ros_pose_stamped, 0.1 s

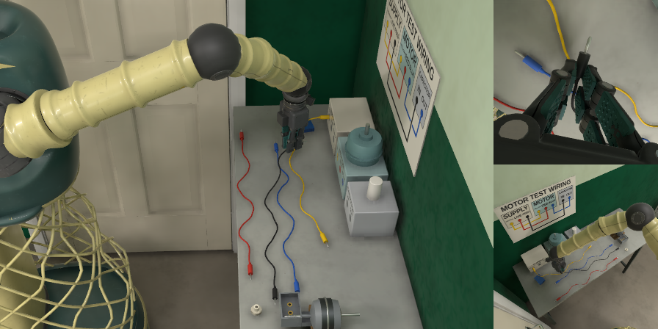R 803 44 70, 0 0 -100, 35 -94 1, 11. Camera 458 -1335 1323, 11 72 -69, 99 -15 0
pose: {position: {x: 0.8029, y: 0.0441, z: 0.0703}, orientation: {x: 0.984, y: 0.178, z: 0.000, w: 0.003}}
gripper: {position: 0.0110}

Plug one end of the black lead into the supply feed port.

pose: {position: {x: 0.8331, y: 0.0723, z: 0.0670}, orientation: {x: 0.998, y: 0.057, z: 0.003, w: 0.000}}
gripper: {position: 0.0001}
